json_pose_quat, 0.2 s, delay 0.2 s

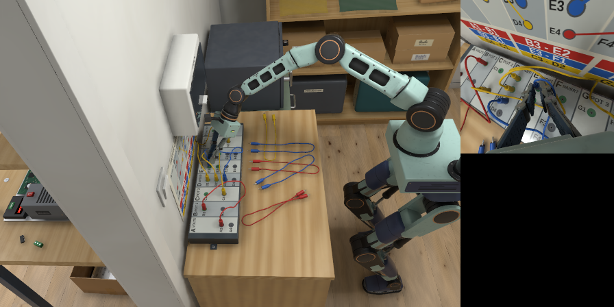R 760 -29 847, 43 37 -82, 63 -77 -1, 12. Base. Camera 506 942 2005, 12 -65 -75, -99 -7 -10
{"arm": {"position": [0.760, -0.029, 0.847], "rotation": [0.106, -0.900, -0.319, -0.276], "gripper": 0.012}, "base": [0.000, 0.000, 0.000]}

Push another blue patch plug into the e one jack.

{"arm": {"position": [0.758, -0.031, 0.827], "rotation": [0.102, -0.902, -0.320, -0.271], "gripper": 0.000}}
